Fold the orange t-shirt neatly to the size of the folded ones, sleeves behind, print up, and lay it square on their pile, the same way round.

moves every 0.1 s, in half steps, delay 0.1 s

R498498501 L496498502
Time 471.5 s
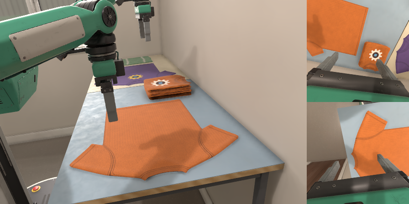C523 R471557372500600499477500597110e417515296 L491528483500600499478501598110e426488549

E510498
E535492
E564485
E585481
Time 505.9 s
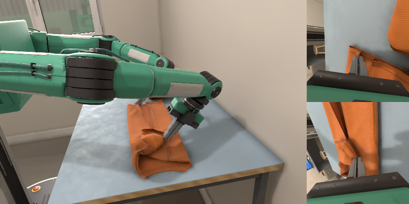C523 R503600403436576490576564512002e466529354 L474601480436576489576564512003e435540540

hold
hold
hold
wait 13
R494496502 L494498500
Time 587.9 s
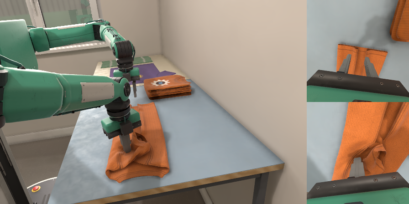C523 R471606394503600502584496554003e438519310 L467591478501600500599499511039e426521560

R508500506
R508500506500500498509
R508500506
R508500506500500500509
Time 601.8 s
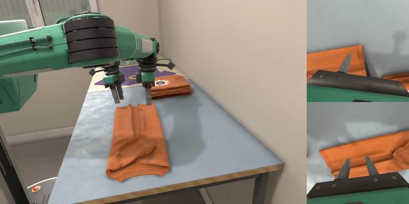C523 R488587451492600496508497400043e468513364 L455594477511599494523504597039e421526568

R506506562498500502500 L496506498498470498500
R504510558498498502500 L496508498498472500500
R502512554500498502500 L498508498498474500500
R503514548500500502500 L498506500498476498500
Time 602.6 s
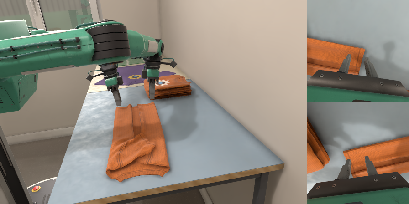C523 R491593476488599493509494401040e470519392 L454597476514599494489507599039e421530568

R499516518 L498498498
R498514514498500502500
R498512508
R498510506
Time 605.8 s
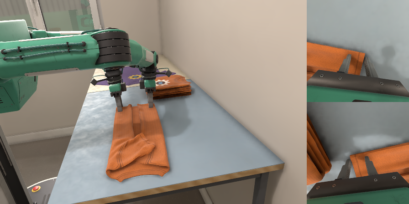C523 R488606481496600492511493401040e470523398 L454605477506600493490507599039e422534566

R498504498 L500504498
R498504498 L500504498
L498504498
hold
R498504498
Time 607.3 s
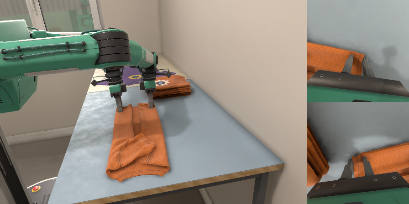C523 R488606480496599490511491401024e470523398 L455606475506599491490510599023e421535566

R498502494496500500496 L500502494498500500496
R500502494 L500502494498500500500
R500502494498500500496 L500504494498500500496
R500502494 L498502494498500500500
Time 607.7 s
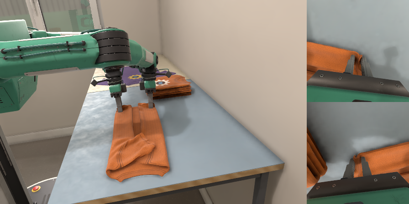C523 R488606479496599488511488401016e470523398 L455606474506599489490512599015e421535566

R498504494498500500496 L498502494498500500496
R498502492496500500500 L498504494496500500500
R498502494498500500494 L500504494498500500494
R500502494500500500494 L500502496500500500494
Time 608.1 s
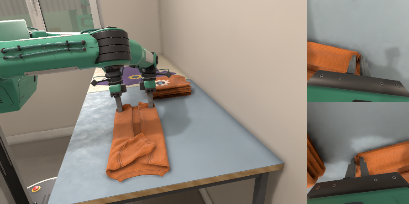C523 R488606478497599485511486402007e470522398 L455605473507599486490514598006e421536566

L498504496
hold
hold
L498504500500500500490
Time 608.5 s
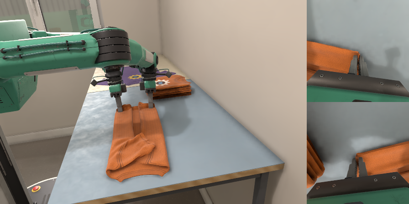C523 R488606477497599486511486402007e470522398 L455605472507599486490514598005e421536566

hold
hold
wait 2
R498496496 L498496500502500502500
R498488494502500502500 L498488498504500502500
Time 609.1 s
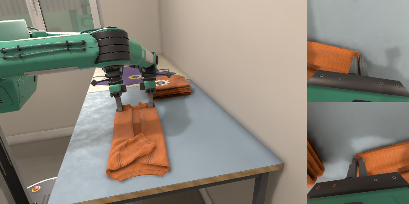C523 R488606477496599486511486402007e470522398 L455605472507599486490514598004e421536566

R500480494504500502500 L498482496506500500500
R500472494506500500500 L498476494506500500500
R498468492506500500500 L498470492506500500500
R498468490506500500500 L500468490506500500500
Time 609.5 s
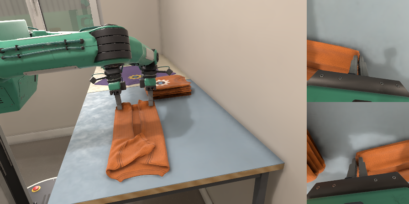C523 R488601476495599489511490401007e470520394 L455600471506599490490510599004e423533564

R500466488506500500500 L500466488508500500500
R500462486508500502500 L500464486508500500500
R500460484508500502500 L500462484508498500500
R501460480508500502500 L501462480508498500500
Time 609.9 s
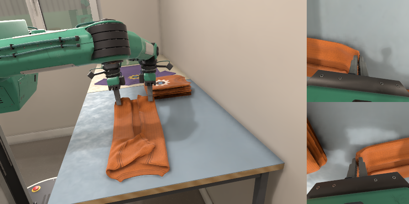C523 R489595474495600494511494401007e470517389 L455594469506600495490506599004e426529561

R501460478508500502500 L501460478508500500500e521470467
R501460476508500500500 L501460476510500500500e523468463
R501460474508500500500 L501460474510500500500e521470461
R501460472508500502500 L501462472508500500500e519472463
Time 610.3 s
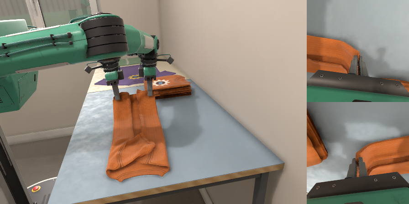C523 R489587469494600499511500401007e470513381 L456586464506600501489499599004e430523554

R503458470508500502500 L503462470508500500500e519472459
R501462468508500502500 L503462468508500500500
R503462468508500500500 L503462468508500500500
R501466468506500500500 L501466468508500500500
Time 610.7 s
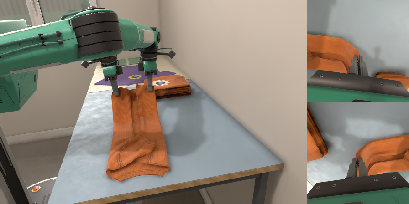C523 R490578462493600505511506401007e469510371 L457578458505600507489494599004e434517545

R501468470506500502500 L503468468508500500500
R501470470506500502500 L503470468506500500500
R501472472506500502500 L503474470506500500500
R501474474 L501476474506500500500
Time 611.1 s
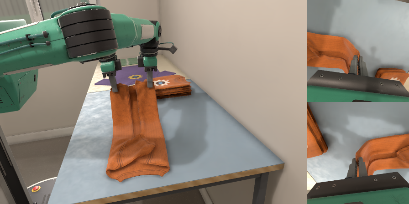C523 R491572456492599510511511401007e467509362 L457571451505599512490489599004e437512536

R501478478504500500500 L501480478
R501484482 L499484482504498498500
R498490490502500500500 L498490492
hold
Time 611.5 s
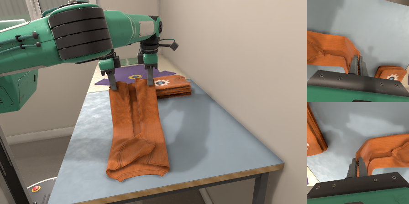C523 R492568451491599513511514402007e465508356 L458568446505599515489485598004e439509529

L498498502
hold
hold
hold
hold
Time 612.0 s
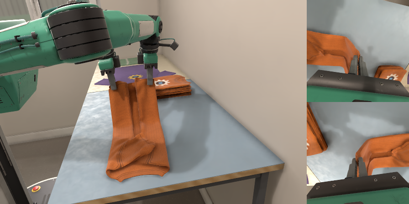C523 R491568451491599513511514402007e465508355 L458567446505599515489485598004e439509529

R496498504 L498498504
hold
hold
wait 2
R500492492 L498492492
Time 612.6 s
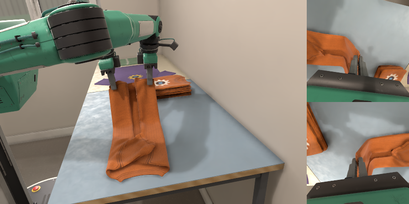C523 R491568451491599513511514402007e465508355 L458567446505599515489485598004e439509529

R501484482 L499486480
R501478470502502500500 L501478470502500500500
R501476464 L501476466
R501476460502500500500 L501474462502502500500
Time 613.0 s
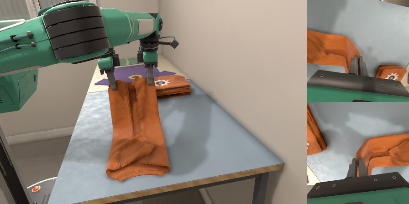C523 R492565446491599514510514402007e463507350 L458564441505599516489485598004e440507523

R501476460502500500500 L501476458
R501478458502500500500e485492468 L503478458
R503480458502500500500 L503480458502500500500
R501484460 L501484460e501486454
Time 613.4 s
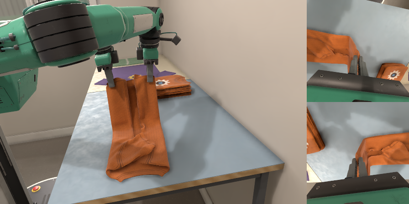C523 R493561439491598515510516402007e461505344 L459560433505599516490484598004e441506516

R501486464502500500500 L501486464
R501488470 L501490472
R501492478 L501494478502500498500
R498496490 L498496488
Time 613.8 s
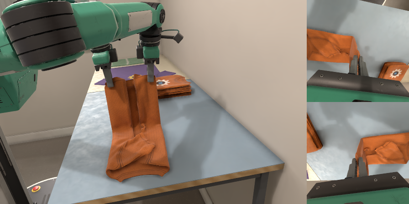C523 R494558430491598516510517402007e457505336 L460557425505598517490483598004e441503506

L498496498500500500500
hold
hold
hold
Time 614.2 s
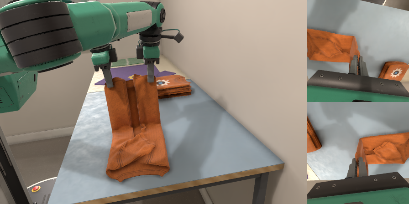C523 R494558429491598516510517402007e457505336 L460557424505598518490483598004e441503505

hold
R498498502 L496498502
R498498506 L496498506 B500498500
R498498508 L496498508 B500497500
R496498510 L496498510 B500496500
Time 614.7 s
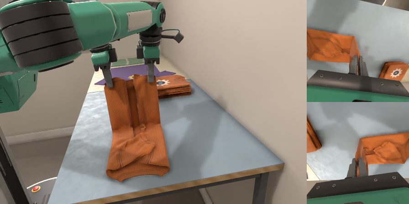C523 R494558429491598516510517402007e457505336 L460557424505598518490483598004e441503505

R496498512 L496498512 B500495500
R496496516 L496498516 B499493500
R496496516 L496498516 B499492500
R493498518 L494498516 B499491500
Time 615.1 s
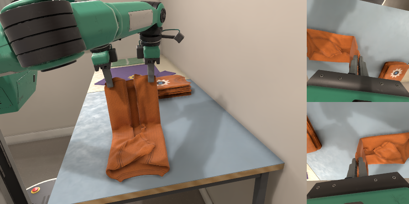C523 R494558429491598516510517402007e458505335 L460557424505598518490483598004e441503505

R493498520 L493498520 B500490500
R495498522 L495498524 B500489500
R495498526 L495498526 B499489500
R493498528 L493498526 B499488500
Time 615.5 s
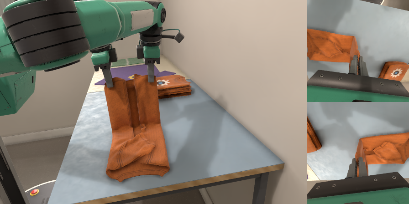C523 R494558429491598516510517402007e460505334 L460557424505598518490483598004e442503505

R491496528 L491498528 B499487500
R491496528 L491498528 B499485500
R493498528 L493500530 B499485500
R493498530 L493498532 B499485500
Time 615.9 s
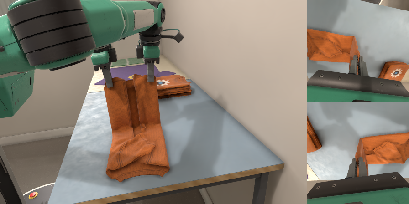C523 R494558429491598516510517402007e463504333 L460557424505598518490483598004e442503506

R493498534 L493498534 B499484499
R491498536 L491498534 B499483500
R491498532 L491498532 B499483500
R493498534 L491498534 B499483500
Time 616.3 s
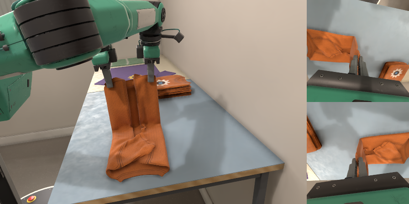C523 R494558429491598516510517402007e466504332 L460557423505598518490483598004e442504505

R493498536 L491498536e491496532 B499483500
R491498536e507492530 L493498536 B499483500
R491498536e507494530 L493498536 B499483500
R493496534 L491498534 B499483500
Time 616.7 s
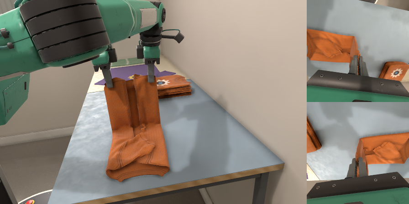C523 R494558429491598516510517402007e469503330 L460557423505598518490483598004e442503505

R493498534 L491498534 B499482500
R493498534 L493498534 B500483499
R491498534 L491498534 B500483499
R493498534 L491498534 B499484500
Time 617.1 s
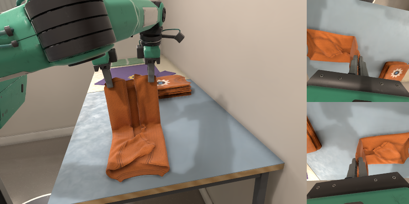C523 R494558428491598516510517402007e472502329 L460557423505598518490483598004e441503505

R491498532 L491498532 B499484500
R491498530 L491498530 B499485500
R493498528 L493498528 B499485500
R495498528 L495498528 B499486500
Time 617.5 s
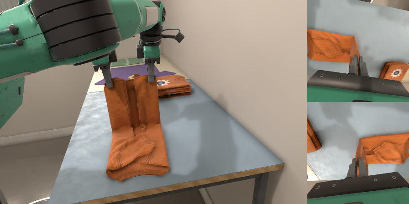C523 R494558428491598516510517402007e474502329 L460557423505598518490483598004e440504505

R493498526 L493498526 B499487500
R493498524 L493498524 B499488500
R493498522 L493498524 B499489500
R493498520 L493498520 B500490500
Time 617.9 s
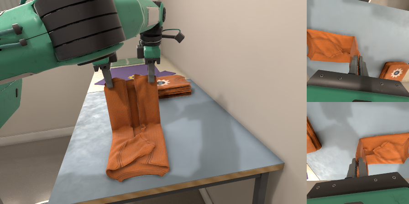C523 R494558428491598516510517402007e476502328 L460557423505598518490483598004e438504504

R496498518 L496500518 B500490500
R498498518 L496500516 B500491500
R496498514 L496498514 B499493500
R494498512 L496496512 B499494500
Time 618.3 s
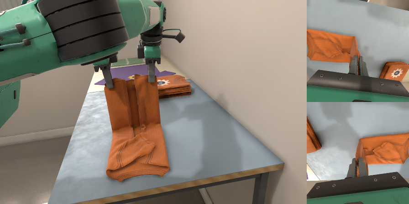C523 R494558428491598516510517402007e477502328 L460557423505598518490483598004e437504504

R496498510 L496498512 B500495500
R498498508 L496498508 B500496500
B500497500
L498498502
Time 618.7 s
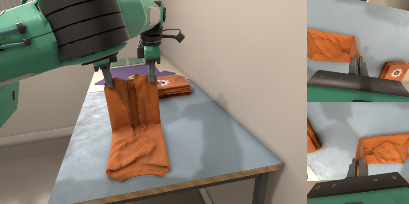C523 R494558428491598516510517402007e477502328 L460557423505598518490483598004e436505504

R496498500
hold
hold
R498498500
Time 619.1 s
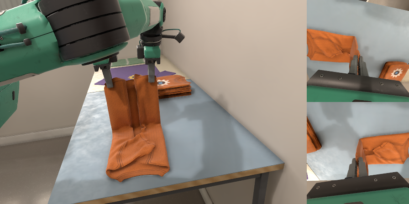C523 R494558428491598516510517402007e477502327 L460557423505598518490483598004e436505503

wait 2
R498498488502500500500 L498498490502500500500
R499498476504500500500 L498500482504498500500
R501498468504500500500 L501500472504498500500
R501500466504500500500 L503500468504500500500e513478466
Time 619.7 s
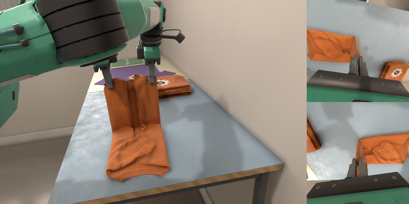C523 R494558426491598517510518402007e477503325 L460557421505598519490482598004e438504501

R501502466506500500500 L503502466506500500500e513464458
R501504462506500500500 L501504464506500500500e515474454
R501508458506500500500 L503508460506500500500e519494453
R503512458506500500500 L503512458506500500500e521504449
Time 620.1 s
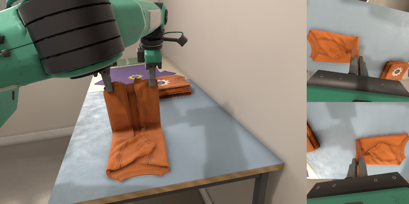C523 R495559417491597522510522403006e476505313 L461558413504597523490478597004e442499490

R503514456506500502500 L503514456506500500500e522506443
R501516454506500502500 L503516454506500500500e520506443
R501520454508498500500 L503520454508500500500
R503522454508500500500 L503524454508500500500
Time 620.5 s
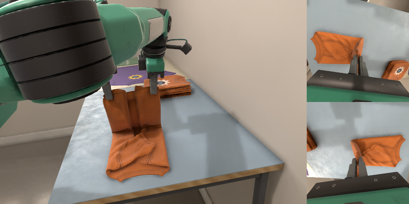C523 R496562409490596525510526404006e475508305 L462561404504596527490474596004e445499481

R503528454508500500500 L503528454508500500500
R501532456508500500500 L503532456508500500500
R501534458508500500500 L501534458508500500500
R501536460506500502500 L501536460506500500500
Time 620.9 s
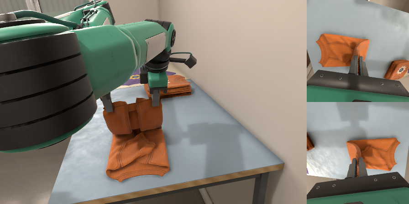C523 R497568399490594531510532406006e471513293 L463568394503594533490467594004e449502467

R503538462506500500500 L501538464506500500500
R501540464508500500500 L503540466506500500500
R501542466508500500500 L503542468508500498500
R501542470506500500500 L501542470508500498500
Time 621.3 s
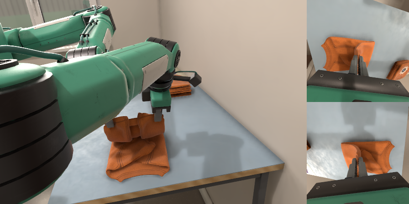C523 R497578389489592537510538408006e466521282 L464577385502592538490462592004e451509453

R501542474506500500500 L501540474506502500500e501520454
R501540476506500500500 L501540476506502500500
R499538480506500500500 L501538480506500500500
R498536482506500500500 L498536482506500500500
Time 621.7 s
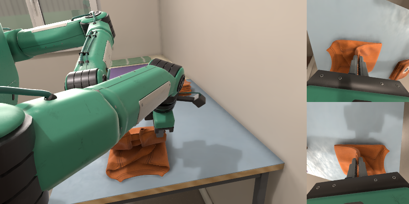C523 R498587384489590542510543410006e463527276 L465587379502590543491457590004e451514443

R500534486504500500500e492516490 L500534486504500500500
R500530488504500500500e492512490 L498530488504500500500
R498526490504500500500 L498526492
R498520492 L498520494502500500500
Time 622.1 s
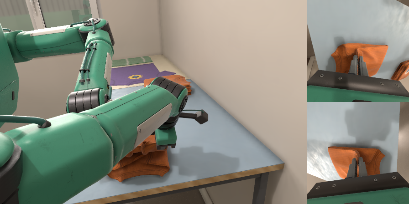C523 R498594381488589544510546412006e461529275 L465593376502589546490454588004e450517439

R498512496502500500500 L500510498502500500500
L498502500
hold
hold
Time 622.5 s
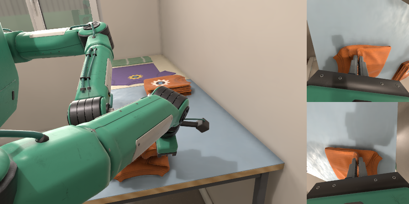C523 R499597380488588546510547412006e460531273 L466596375502588547491453588004e450519437

L498498502
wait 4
R498500500 L498500498502500500500
R498504498502500500500 L498504496
R500508494 L498508494504500500500
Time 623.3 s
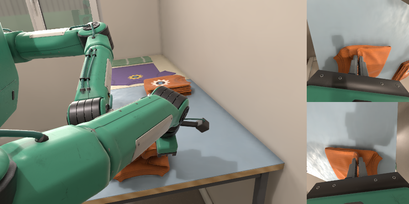C523 R499597379488588546510547412006e460531273 L465597375502588548491453588004e450520436

R500508492504500500500 L500510492504500498500
R498508492 L500510492504500498500
R498506494502500500500 L498506494
L498502498502500500500
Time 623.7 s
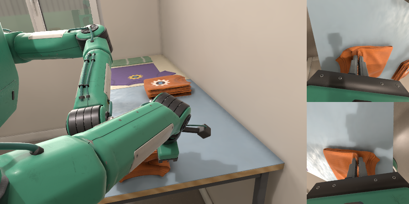C523 R499600378488587548509549414006e459532272 L466599373502586550491450586004e449521433

hold
hold
hold
R496496498500500500512 L496494500500500500514
R496492494502502500524 L496490496500500502526
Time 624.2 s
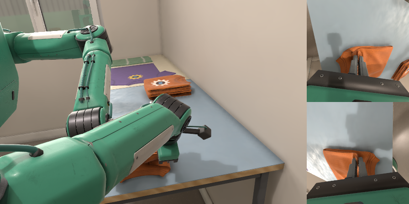C523 R499600377488587548509550414006e459532272 L466599373502586551491450586004e449522432

R498488492 L496488494
R498490492500500500500 L498488492498500500503
R500492494498500500500 L498492494
R500496496494500500500 L498496496494500498500
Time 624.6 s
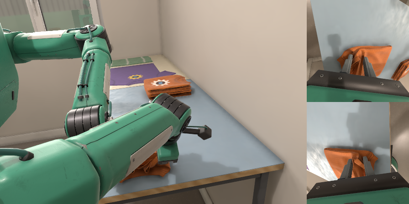C523 R499598376488586549509550414030e458532270 L465597371501586550491450586031e449521431

R498496492490500498500 L498496494490500498500
R498494490486500498503 L500494490486500498500
R498490488484500500500 L500490488484500500503
R500488488480500497500 L498488488480500499504
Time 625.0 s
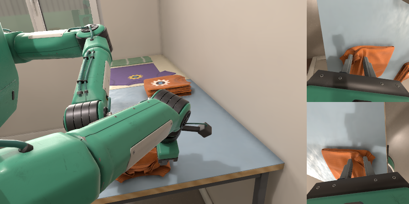C523 R499598374489589543509544411033e458530270 L466597369502590544491456589031e450521433

R498484488478500497500 L498484488480500497500
R498478490478500497503 L498480490478500497500e505492528
R498474492478500497500 L498476490478500497500e503488532
R498474494480500497500e515476520 L500474494480498497500
